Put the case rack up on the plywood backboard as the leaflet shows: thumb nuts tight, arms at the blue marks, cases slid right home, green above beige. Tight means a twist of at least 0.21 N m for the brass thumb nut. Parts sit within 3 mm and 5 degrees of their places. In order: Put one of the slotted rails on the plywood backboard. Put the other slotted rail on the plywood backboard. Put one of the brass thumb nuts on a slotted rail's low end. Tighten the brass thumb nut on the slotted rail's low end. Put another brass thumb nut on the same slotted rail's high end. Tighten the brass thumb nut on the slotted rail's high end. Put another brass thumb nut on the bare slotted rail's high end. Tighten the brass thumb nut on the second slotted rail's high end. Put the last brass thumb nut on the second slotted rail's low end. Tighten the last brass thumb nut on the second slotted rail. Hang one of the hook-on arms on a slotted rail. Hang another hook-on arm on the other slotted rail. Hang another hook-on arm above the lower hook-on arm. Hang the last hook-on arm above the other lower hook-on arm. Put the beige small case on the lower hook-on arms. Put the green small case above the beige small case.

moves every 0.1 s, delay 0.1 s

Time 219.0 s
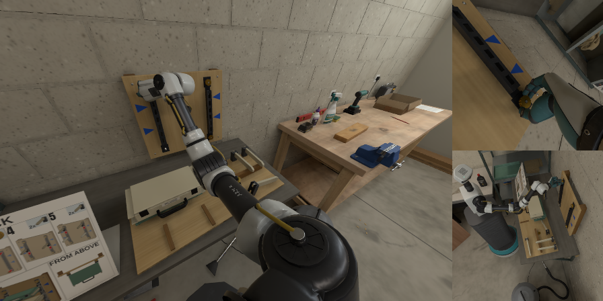C537 R416543421451500587418534454027t515525624i524567625m507567626r490541566l478539560e488580334 E449536

Rt503530489i498486496m499487494r500500497l501500497
Rt504538483i498481494m499482492
R500498498r500500497l501500497
R500498498498500504500t505536484i497480493m499481492r500500497l501500498
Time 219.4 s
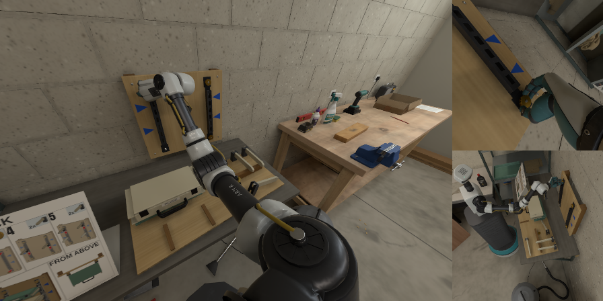C537 R416543421451500587418534454022t515529623i524566625m506566625r490540563l479539557e488580334 E449536

R500498498495500508500i497480493l500500498
R500498498493500512500r500500497l500500498
R500498498492500515500l500500498
R500498498491500517500r499500497l500501498
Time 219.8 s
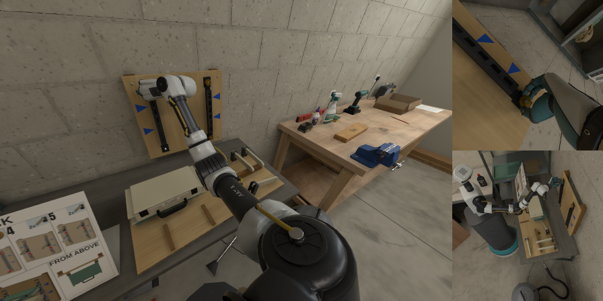C537 R416543421451500587415521452021t513529624i525566625m505565624r491540560l479539554e490581335 E449536

R500497498491500518500
R500497498491500518500t510536483r500501498l500501498
R500497498491500517500
R500496498491500518500t513536483l500501499
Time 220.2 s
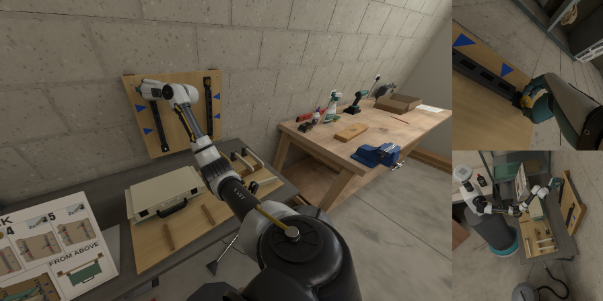C537 R416543421451500587413494451020t509529623i525564625m505565625r490541557l479540552e494586334 E449536

R500496498491500518500r499501499
R500496498491500517500
R500497498492500516500t515536483r499501499
R500497498493500513500
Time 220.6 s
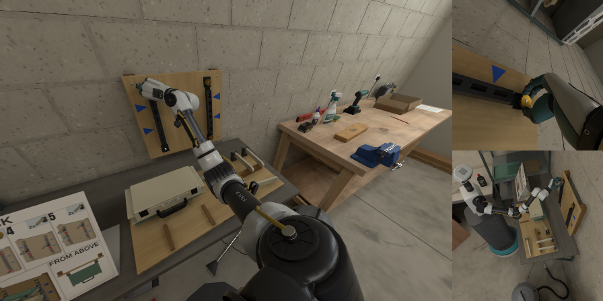C537 R416543421451500587417469453020t508530623i525564625m505566625r490542556l478541551e496590334 E449536

R500497498495500510500t517537483i495482493r500501499
R500497498497500506500
hold
Rt519537482r500501500
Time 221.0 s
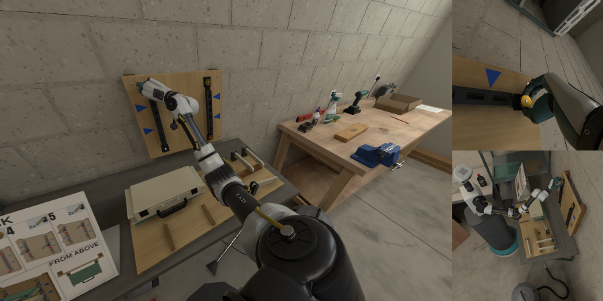C537 R416543421451500587421458455020t508530623i524564625m505565625r490542556l478541551e497592333 E449536

hold
Rt518537483i497482493
R501497497t510518495i498491498m500491497
R501497496t499500500i499500500m500500501r500499500
Rt500498500i500502500m500502500
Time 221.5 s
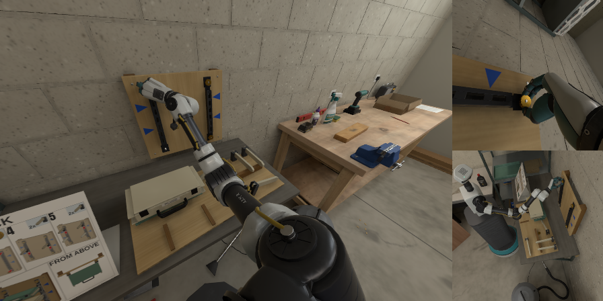C537 R416543421451500587421458455021t508529623i524564625m505566625r490543556l478541551e497592333 E449536

Rt500496500i500504500m500504500
R502498496t503490500i500510500m500510499r500499502l500499501
R502499495t506490500i499511500m501507500r500497503l501497503
R505500490t505494501i499505500r500499506l501498505
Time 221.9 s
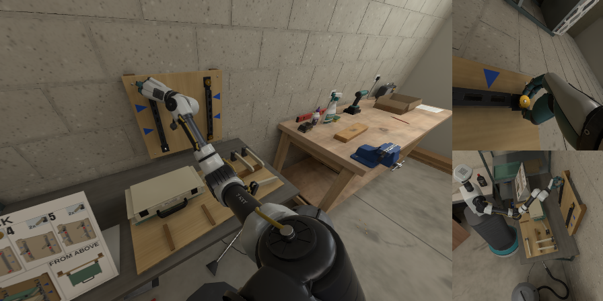C537 R417543420451500587422457455031t508524623i524570625m505570625r490542557l478541551e498592333 E449536

R510499481t504499500
R519507477497499496500t502499500i500499500m500502500r500500503
R528519479492496491500t501499500i500501500r500500502l500500502
R535531486487494486500r500500502
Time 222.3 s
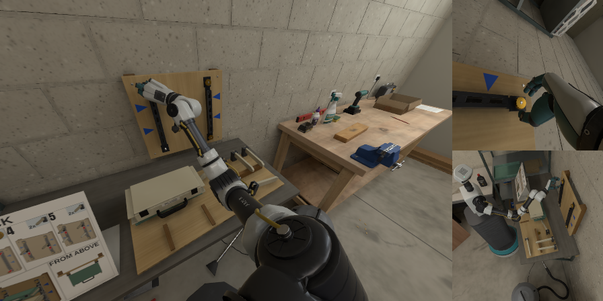C537 R421544414450502587421458456042t514518624i523575625m506575625r490541562l479539556e503597332 E449536

R538538492484493482500r500500502l500500502
R539542495483493480500r500500502
R539543495482493480500r500500502l501500502
R539543494481494480500
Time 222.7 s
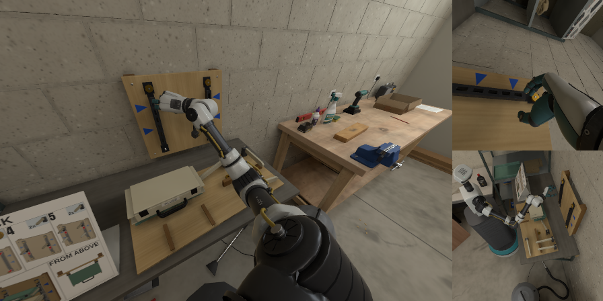C537 R435560411447530579416467456045t514517624i523576625m506577625r490540565l478539558e523597335 E449536

R539543493481495480500t501501500
R540543493482495481500
R540542492482495482500
R541542492482495482500
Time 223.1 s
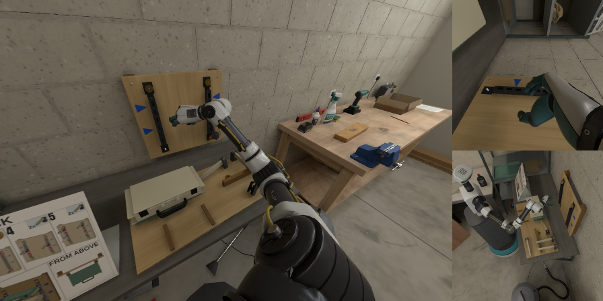C537 R451580408454562564412480457044t515517624i523576625m506577625r490540566l479539560e539590337 E449536

R541542491482496483500
R540542490483496484500
R541542490483496485500
R541542489483497485500
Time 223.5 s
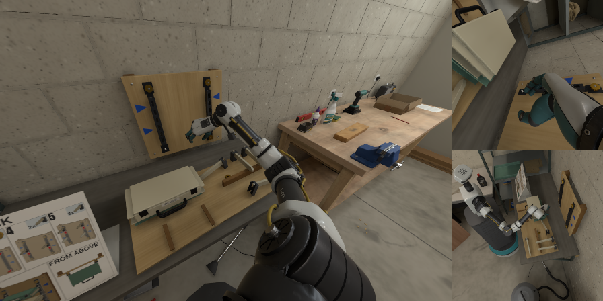C537 R468598404468584544411489455044t515517624i523576625m506577625r490540566l479539560e548586337 E449536

R541542489484497486500
R542542488485497487500
R543542487485497488500
R540539487486498489500
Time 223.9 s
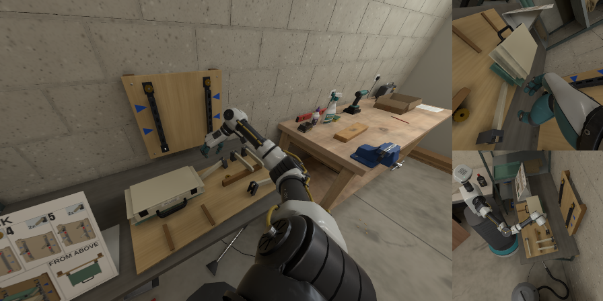C537 R485617400484596522412496452044t515517624i523576625m506577625r490540566l479539560e551585336 E449536

R536536487487499490500
R529529489490499492500
R523521491493499494500
R515512494496499496500
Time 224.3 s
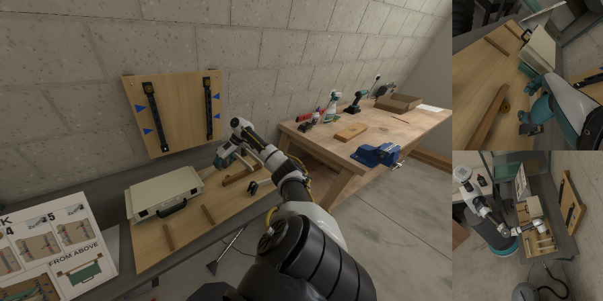C537 R500632395496600504413499451044t515517624i523576625m506577625r490540566l479539560e552587335 E449536

hold
R501500498
hold
hold
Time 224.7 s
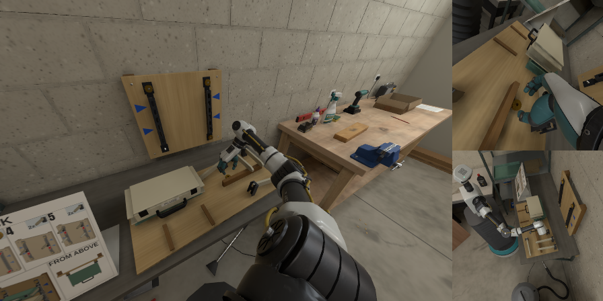C537 R504636393500600500413500450044t515517624i523576625m506577625r490540566l479539560e552588334 E449536

hold
hold
R499498499
hold
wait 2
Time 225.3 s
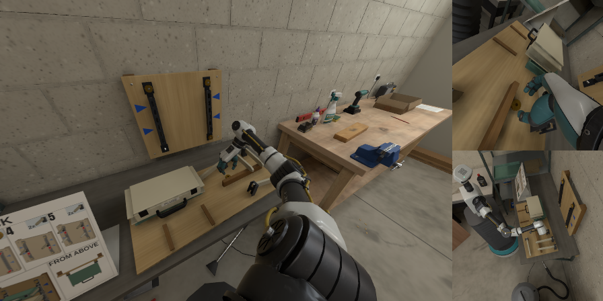C537 R504636394500600501413500450044t515517624i523576625m506577625r490540566l479539560e552588334 E449536

R499509498
R499519498
R498523499
R499518500
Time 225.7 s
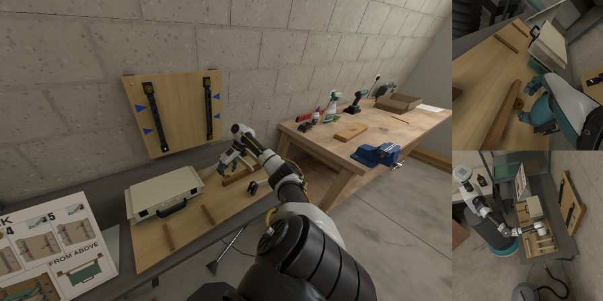C537 R504641394500600500413500450044t515517624i523576625m506577625r490540566l479539560e550590334 E449536

R499515499
R500512498
R500506498
hold
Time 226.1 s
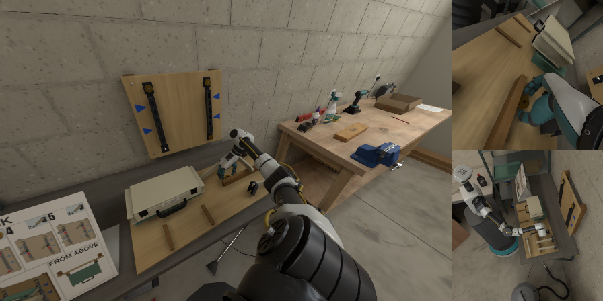C537 R503648394500600500413500450044t515517624i523576625m506577625r490540566l479539560e547594333 E449536

hold
R501499498t500504500i500495500m500495500
hold
R501500498t500504500
Rt500503500i500496500m501495500
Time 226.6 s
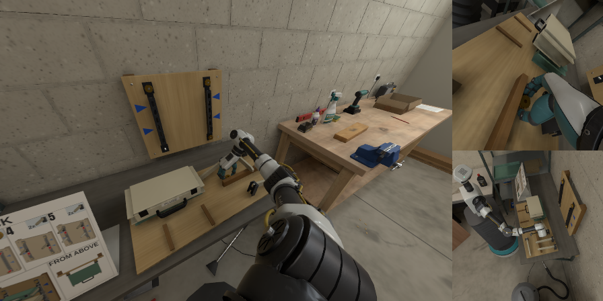C537 R503648394500600501413500450037t515521624i523572625m506572625r490540566l479539560e547594333 E449536

Rt500503500i500496500
Rt500503500i500496500m500495500
Rt500503500i500496500m500495500
Rt500504500i500496500m500495500
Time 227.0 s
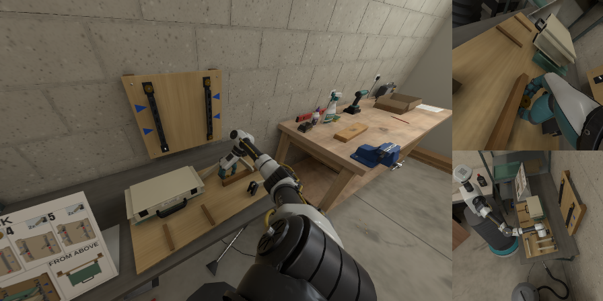C537 R504649394500600501413500450029t515523624i523568625m506567625r490540566l479539560e547594333 E449536

Rt500499500i500496500m500495500
Rt500506499i500497499m500497499
Rt502522494i499491497m499491496r500500498l500500498
R501491498t504537485i498485494m499485492r500500497l500500497
R500477498t504539483i497482493m499483491l501500497
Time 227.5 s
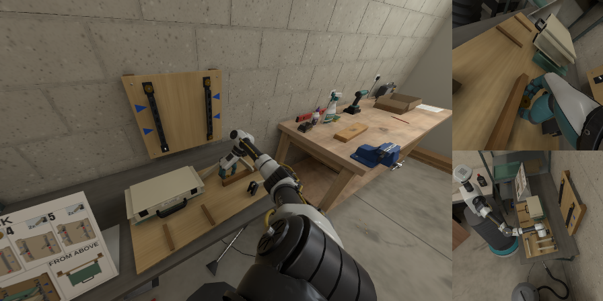C537 R504649394500600501413500450024t515525624i524565625m506564625r490540566l479539559e547594333 E449536

R494464500502499500500i497480493m499482492r500500497l501501497
R483456502505498501500i497479492m499482491r500500497
R468456506509496502500l500500498
R454460510513495503500t503536484r500500497l500500498
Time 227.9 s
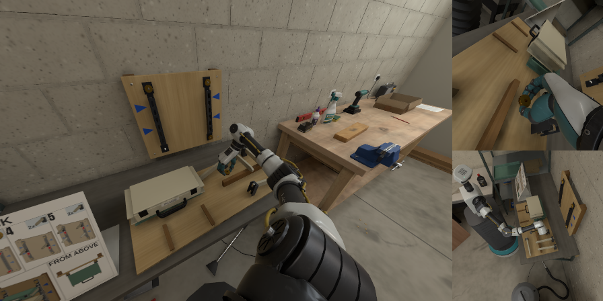C537 R501637394499600503414501449021t516528624i523566625m505563625r490540562l479540556e549590334 E449536

R444466513516494504500
R442468514518494504500m500482492r500501497l500501498
R442472511519493503500
R440477508521492502500
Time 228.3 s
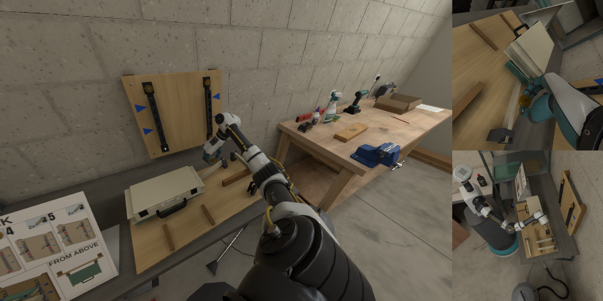C537 R481623400494597523418508443021t516528624i523566625m505563624r490540559l479540553e535593337 E449536

R442487506523491501500r500501498l500501499
R450498505525489499500
R459507505527488497500
R465510505527487496500t502536484r499501499l500501499
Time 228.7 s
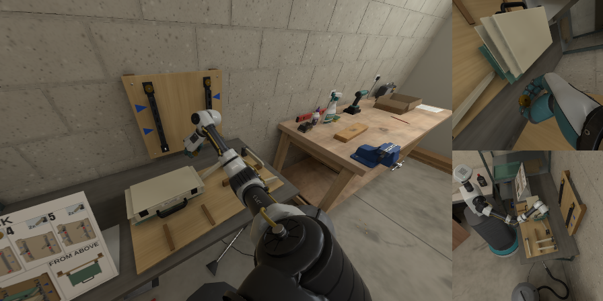C537 R458617405488586550425525438021t516528624i523566625m504562625r490542557l478541552e516598334 E449536

R469511506527487495500
R470512506527487495500
R471512505527487494500
R472511504527487494500
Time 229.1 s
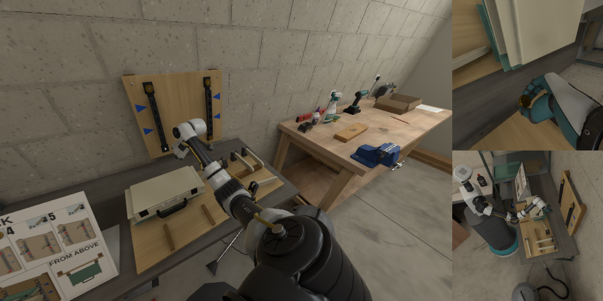C537 R444621409481563575438552441021t516528624i523566625m504562625r490543556l478542551e504605327 E449536

R473510504527488494500
R474510504527488493500
R475509504526487493500
R477507504526487492500
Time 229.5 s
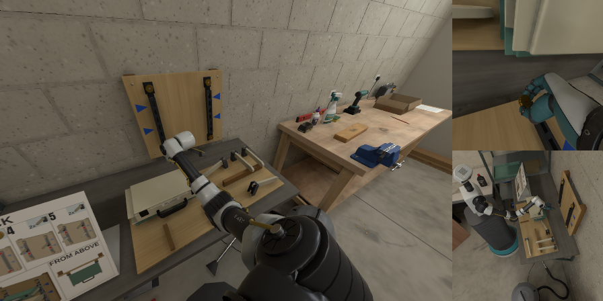C537 R432624412471535589453576455021t515528624i523566625m504562625r490543556l478542551e496611318 E449536

R479505504524487491500
R481502504522488490500
R485500503518490491500t501536484i498478492r500501500
R489500501513493494500
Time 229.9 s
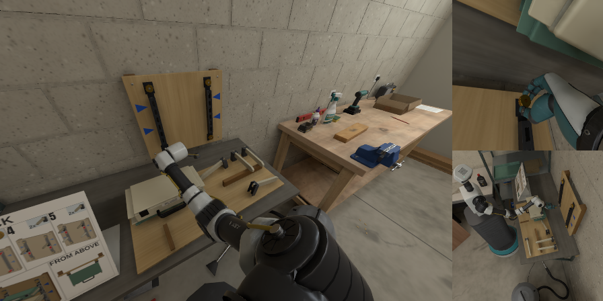C537 R423625415457509590470592476021t515528624i523566625m504562625r490543556l478542551e491613313 E449536

R493500500508495496500
R496499500505497498500
Rt509532486i495477491m501488494
Rt511534485i493472489m501487494
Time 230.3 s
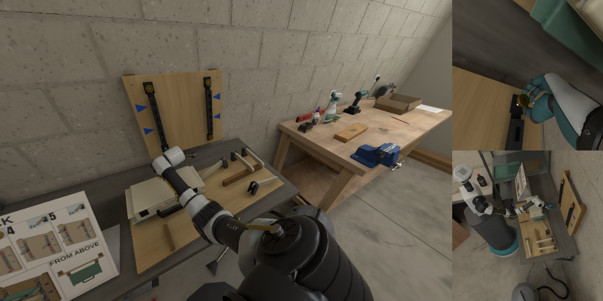C537 R419625415451500587477597487013t508532622i527566625m504556623r490543556l478542551e489613311 E449536

Rt512533485i492471488m501489496
hold
Rt513532485i487471487
Rt514532485i488470486
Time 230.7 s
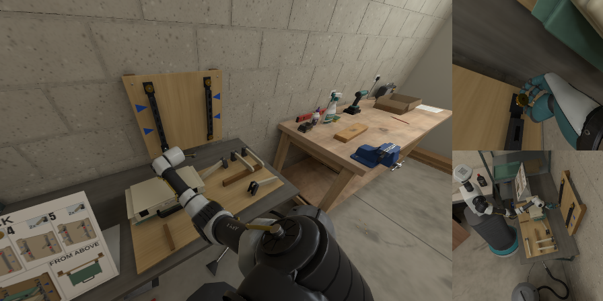C537 R419625416450499587477597488010t508535622i532564626m506554623r490543556l478542551e489613311 E449536

hold
Rt513534484i490467485m499492496
Rt504526486i497484494m499490495
Rt503523488
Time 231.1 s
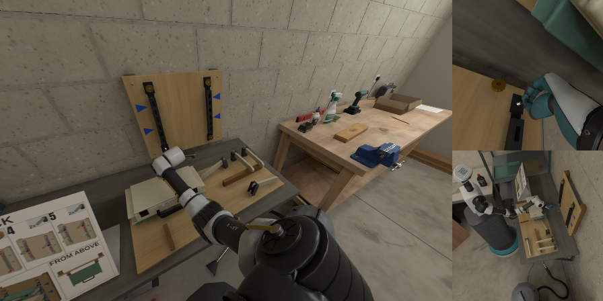C537 R419625416450500587477597488000t516546619i521552622m506549621r490543556l478542551e489613311 E449536

Rt499492506i502504503m501503505r500497510l501497509
Rt499493505i503501502m500502504
Rt499496504i503499501m500502503
Rt498500501i501496500
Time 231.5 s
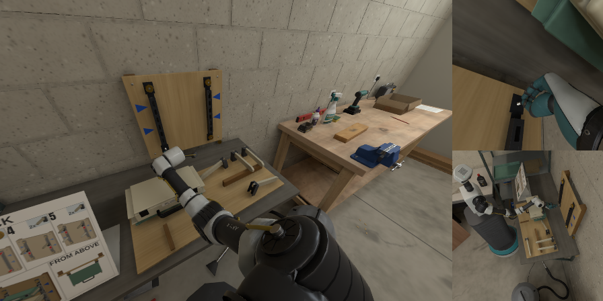C537 R419625416450500587477597487000t517543623i523556625m506550624r490540563l479539558e489613311 E449536

Ri500496500
Rt501515494i498492497m499493496r500500499l500500498
Rm499493497r500500497l501500497
Rt500504498i499498499m500498499
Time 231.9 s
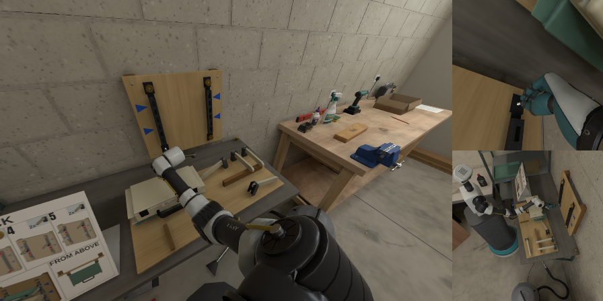C537 R419625416450500587477597487000t516543624i524552625m506550625r490540566l479539559e489613311 E449536

Rt499501500i500499500m501500500r500500497l501501497
Rr500500497
hold
Rr500501498l500501499
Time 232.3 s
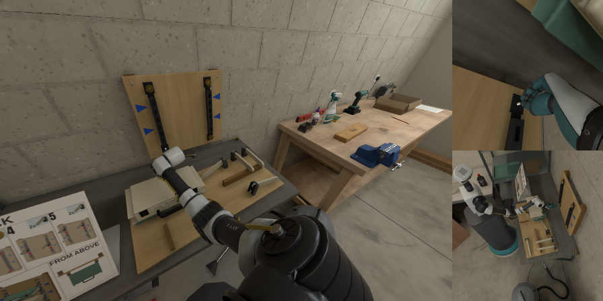C537 R419625416450500587477597487000t516543624i524553626m506550625r490540562l479540556e489613311 E449536

Rt499502499m499499500r500501499
Ri499498499
R506497500498500503500t499498500i500502500m500503501r500500501l500500501
R513495502494500508500t499487501i502512501m501514501r500500502l500500502
R523493505490501513500t499477501i501519501m501520501r500498503l500500503
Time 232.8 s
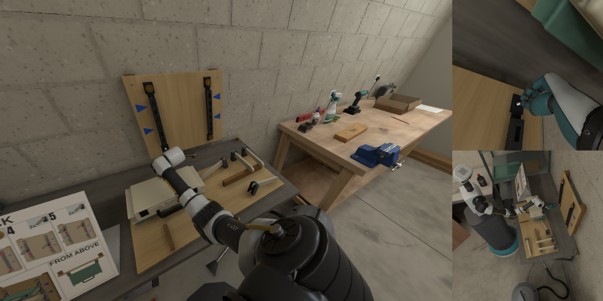C537 R419625416451500587476596487000t516543624i524553625m506550625r490541560l479541555e490613312 E449536

R531491508487500517500t499477500i500520499m500522499r500498503l500500502
R537490509484500520500i499513499m500515499r500499503l500500502
R540489509482500522500
R541489508481500522500l500499501
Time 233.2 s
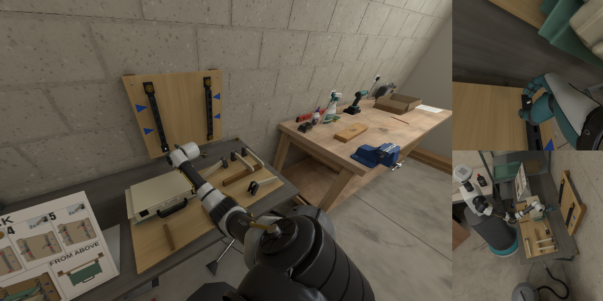C537 R431623419451504587456585471039t515519624i524574625m506574625r490539564l478541558e505614318 E449536

R543488508481500522500r500501501
R544487508480501522500
R544487507480502522500l501499501
R541486506481502520500
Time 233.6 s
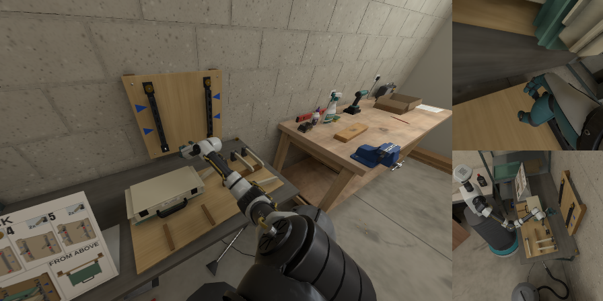C537 R447620423450512585433557452044t514517624i524576625m507577625r490540566l478540559e528609326 E449536

R538487505482503518500
R532488503485503514500
R524491502489503511500
R514493500493502507500
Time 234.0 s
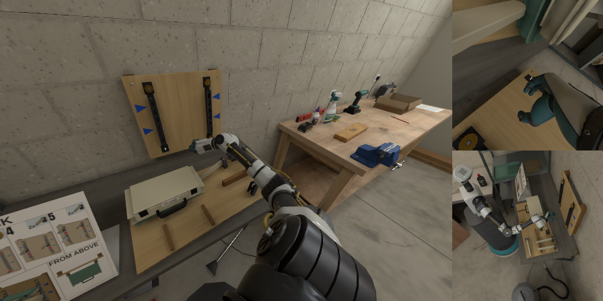C537 R462616425449521583421526445044t514517624i524576625m507577625r490540566l479539560e547599330 E449536

hold
hold
hold
R500498499
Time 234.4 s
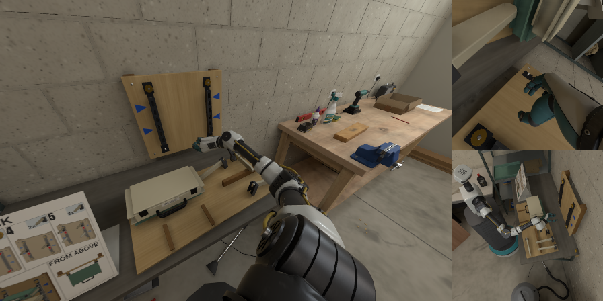C537 R466615425449523583418518445044t514517624i524576625m507577625r490540566l479539560e551595331 E449536

hold
B499498501
B498494502
B496490503
B495487503
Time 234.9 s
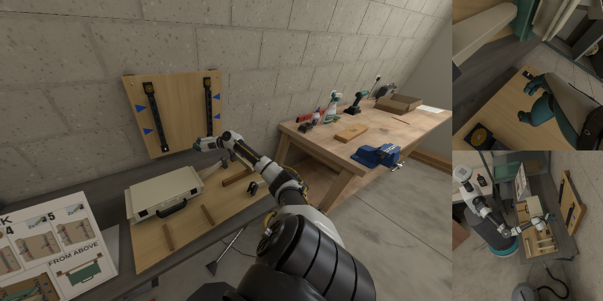C537 R466615426449523583418518445044t514517624i524576625m507577625r490540566l479539560e551595331 E449536

B493484504
B492480506
B491477507
B490474507
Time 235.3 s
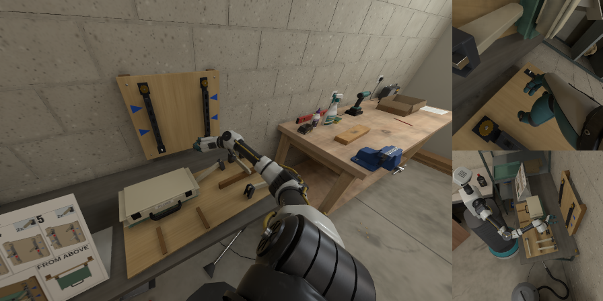C537 R466615426449523583418518445044t514517624i524576625m507577625r490540566l479539560e550595330 E449536

B489471508
B487468509
B486466510
B486464511
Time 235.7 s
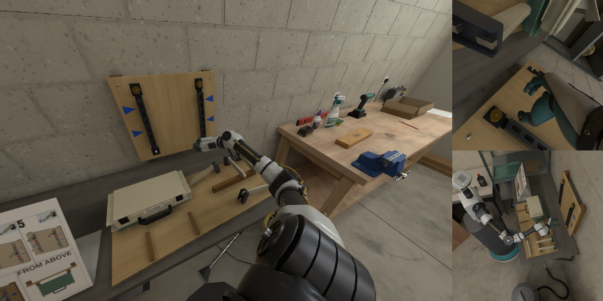C537 R466615426449523583418518445044t514517624i524576625m507577625r490540566l479539560e550595330 E449536

B485461511
B484460511
B484459512
B484457512
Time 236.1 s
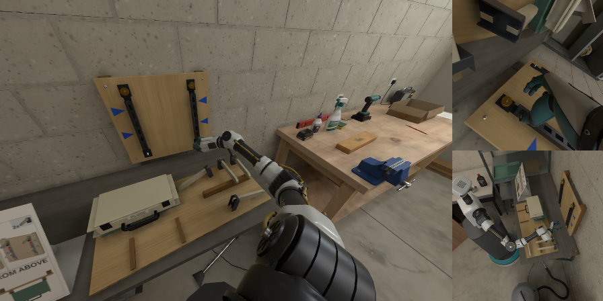C537 R466615426449523583418518445044t514517624i524576625m507577625r490540566l479539560e549595330 E449536

B483457512
B483457512
B483456513
B484457512
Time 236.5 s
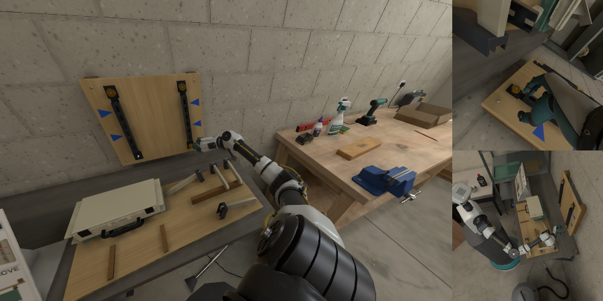C537 R466615426449523583418518445044t514517624i524576625m507577625r490540566l479539560e549595330 E449536

B483457512
B484459512
B484460512
B485461511
